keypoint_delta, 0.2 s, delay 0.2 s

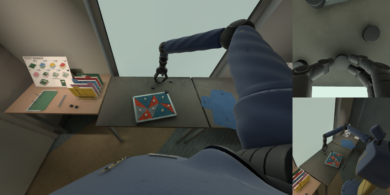R 149 733 780, 0 100 1, -100 0 7, 33, tips 0 -28 176, 15 28 178, -15 27 178. Base. Camera 768, 0 80 60, 100 0 0

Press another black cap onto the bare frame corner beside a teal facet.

R464452472486500504515500496t500507498i500494498m500493498 B500500500
